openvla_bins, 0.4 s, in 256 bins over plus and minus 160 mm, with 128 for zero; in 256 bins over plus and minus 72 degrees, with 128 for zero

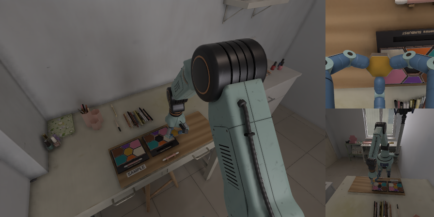R 59 127 800, 1 73 69, -100 -5 6, 35, tips 0 -26 132, 22 12 132, -22 12 133. Base. Camera 1447, 0 -73 -68

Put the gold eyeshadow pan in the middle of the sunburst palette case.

75 138 132 128 125 125 35 128 128 128 128 128 128 128 128 128 128 128 128
